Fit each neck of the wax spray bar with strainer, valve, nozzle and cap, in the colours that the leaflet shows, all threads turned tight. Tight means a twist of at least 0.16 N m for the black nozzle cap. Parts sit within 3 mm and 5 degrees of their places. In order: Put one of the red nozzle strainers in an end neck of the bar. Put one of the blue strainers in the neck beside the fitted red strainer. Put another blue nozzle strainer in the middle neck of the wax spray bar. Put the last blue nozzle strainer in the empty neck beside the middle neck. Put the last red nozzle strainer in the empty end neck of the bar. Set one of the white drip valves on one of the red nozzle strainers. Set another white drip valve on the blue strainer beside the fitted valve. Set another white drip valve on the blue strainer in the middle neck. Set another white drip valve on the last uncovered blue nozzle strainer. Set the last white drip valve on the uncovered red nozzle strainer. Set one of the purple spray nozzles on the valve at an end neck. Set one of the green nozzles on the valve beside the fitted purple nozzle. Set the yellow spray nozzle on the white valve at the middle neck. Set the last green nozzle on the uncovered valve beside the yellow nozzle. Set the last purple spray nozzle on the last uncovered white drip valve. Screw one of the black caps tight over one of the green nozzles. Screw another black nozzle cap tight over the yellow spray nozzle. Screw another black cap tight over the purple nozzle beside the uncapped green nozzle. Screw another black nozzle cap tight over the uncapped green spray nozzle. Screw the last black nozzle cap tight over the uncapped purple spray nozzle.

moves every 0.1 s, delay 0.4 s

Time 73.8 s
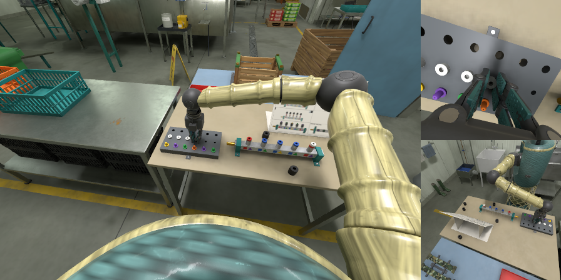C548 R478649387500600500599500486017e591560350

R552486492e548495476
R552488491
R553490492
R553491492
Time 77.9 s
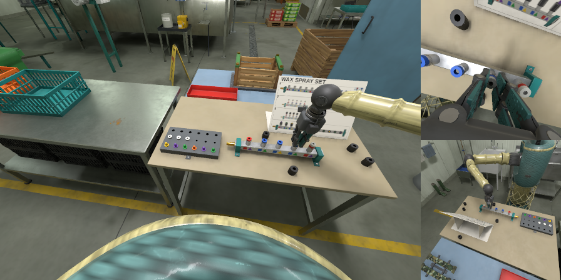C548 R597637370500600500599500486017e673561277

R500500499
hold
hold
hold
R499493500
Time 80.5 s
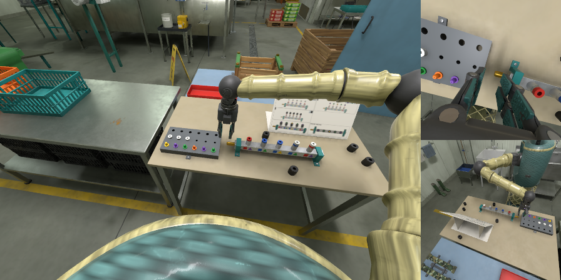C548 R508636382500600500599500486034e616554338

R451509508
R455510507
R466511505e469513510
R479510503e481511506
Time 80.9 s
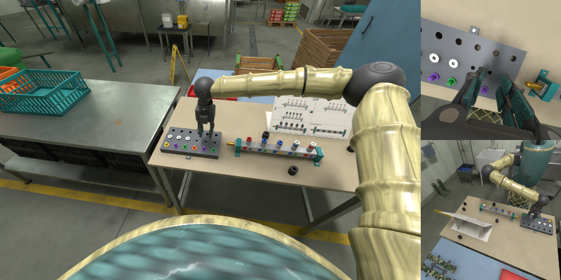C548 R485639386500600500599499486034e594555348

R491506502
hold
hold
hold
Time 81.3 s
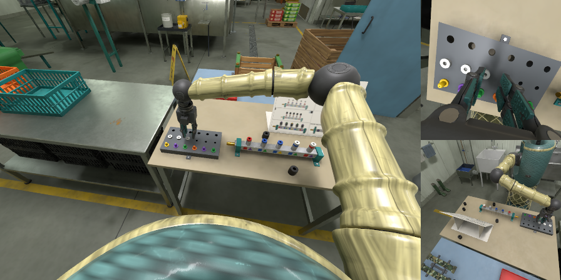C548 R468644388501600499599499486034e580560353

hold
hold
R500507499
R500514500
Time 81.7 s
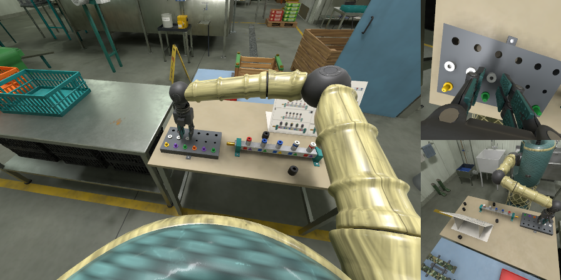C548 R466645388500600500599500486034e579560353

R500516500
R500513500
R500507500
hold
hold
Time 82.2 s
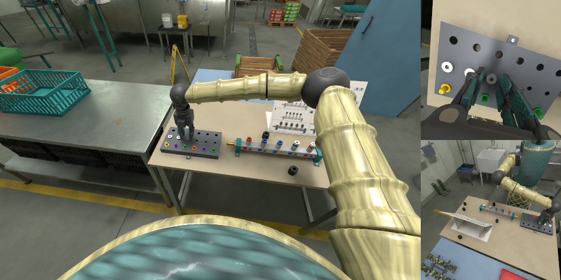C548 R466649388500600500599500486034e579562353

R500500500500500500475
hold
hold
hold
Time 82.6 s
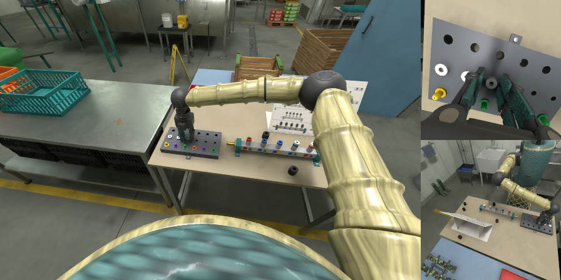C548 R466652388500600500599500486034e578563353

hold
hold
hold
hold
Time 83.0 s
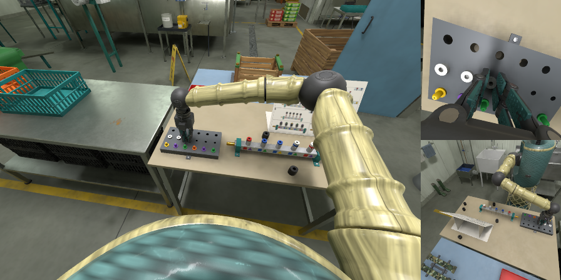C548 R466652388500600500599500486017e578563353

R500492500
R503484499
R517479497
R533478494
R544480493
R548484492
R549488492
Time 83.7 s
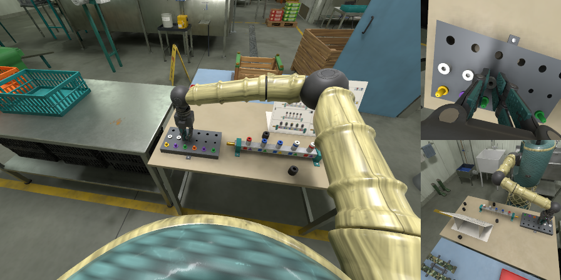C548 R468647388500600500599500486017e582560352

R550489492e546496480
R551490492
R551491492
R550492492
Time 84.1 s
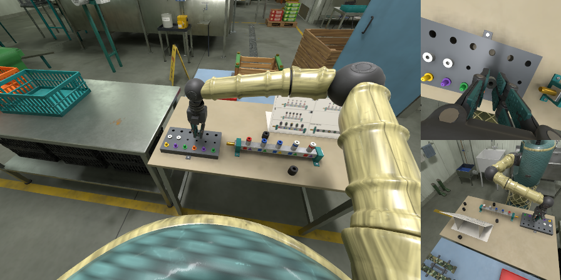C548 R487639385500600501599501486017e602554345

R550493492
R550493492
R551494492e540500469
R550494493e539503468
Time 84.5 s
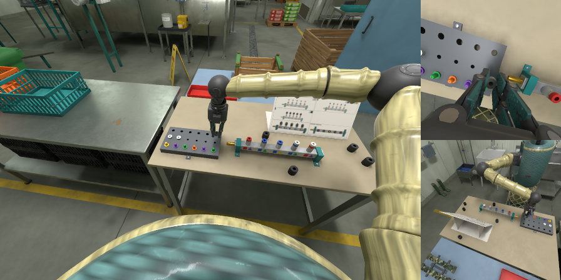C548 R509635382500600500599500486017e622552334

R550494493e537503467
R550495492
R550497492500500500500
R550498492
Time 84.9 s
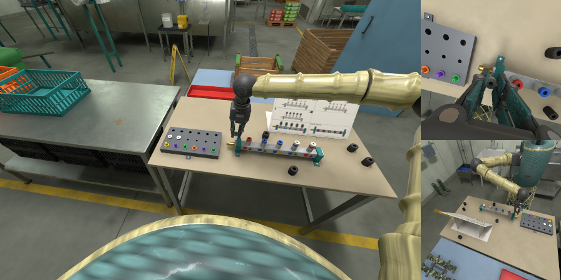C548 R532632379500600500599500486017e640552321

R550499492
R547501493
R543503494e522510469
R531507495
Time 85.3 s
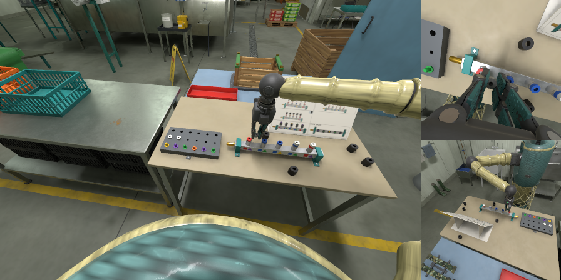C548 R555630376499600501599501486017e655553305

R519509497
R508505499
hold
hold
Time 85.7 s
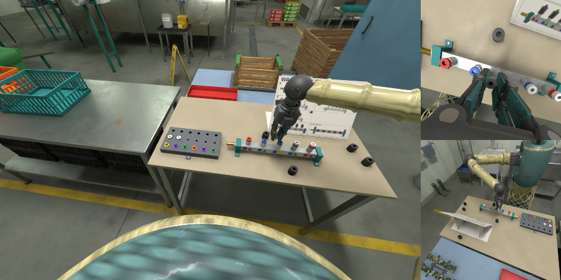C548 R575631373499600500599501486017e665557291

R499500500
hold
hold
hold
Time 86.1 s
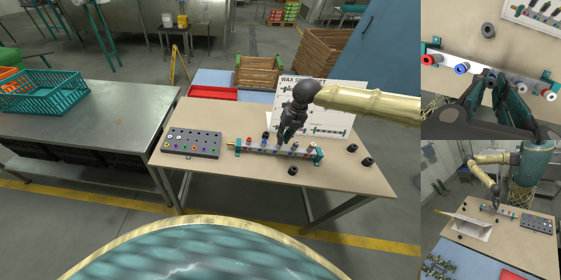C548 R579633373500600500599500486017e666557290

R499501500
R500503500
R500505500
R500505500
R499505500
R499504500
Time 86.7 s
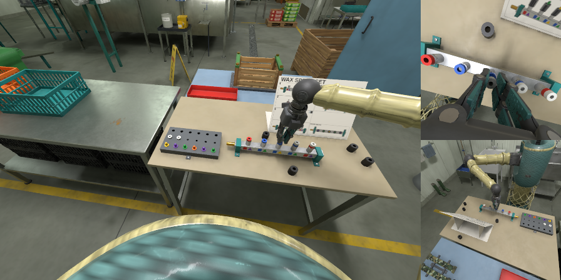C548 R579634373500600500599500486017e666558290

R499504500
R500504500
R500504500
hold
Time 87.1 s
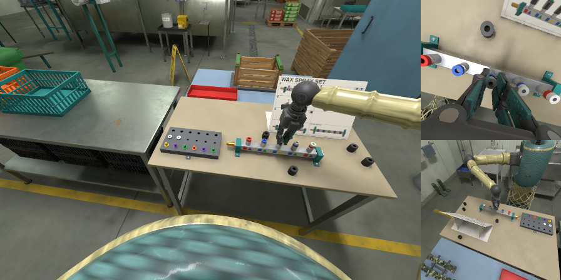C548 R579636373500600500599500486017e666558290

R499500500
hold
hold
hold
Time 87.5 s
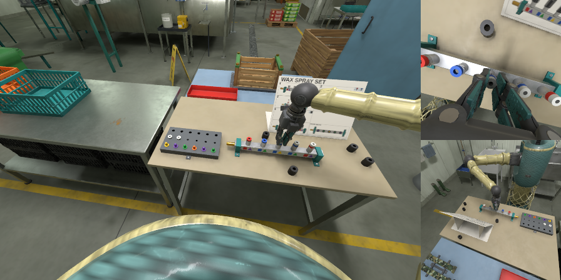C548 R579637373500600500599500486017e666559291

hold
hold
R500500500500500500517
hold
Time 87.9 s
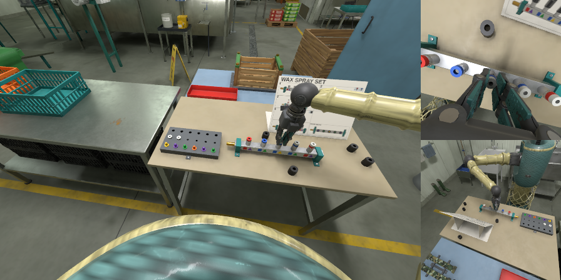C548 R579637373500600500599500486017e666559290

hold
hold
hold
hold
R499493500
